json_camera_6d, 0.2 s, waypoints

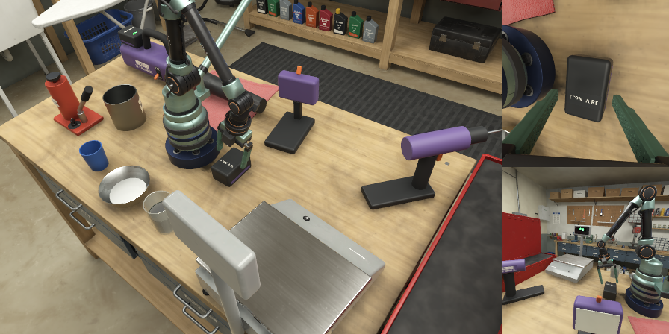R -56 -34 1138, -14 53 84, 77 59 -24, 80. Camera 873, -10 -69 -72
{"arm": {"position": [-0.056, -0.034, 1.138], "rotation": [0.622, -0.614, 0.487, 0.771, 0.589, -0.242], "gripper": 0.080}}

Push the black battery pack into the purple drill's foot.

{"arm": {"position": [-0.056, -0.034, 1.138], "rotation": [0.620, -0.614, 0.490, 0.772, 0.588, -0.240], "gripper": 0.080}}
